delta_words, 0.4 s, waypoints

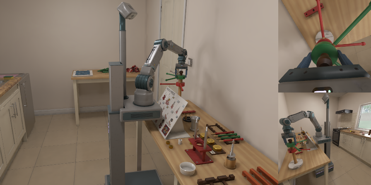R 405 465 2116, 0 100 0, -99 0 12, 84. Base. Camera 760, 0 29 96, 100 -1 0

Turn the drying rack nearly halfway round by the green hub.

R left 18 near 4 cw 44 close 11 B500500500
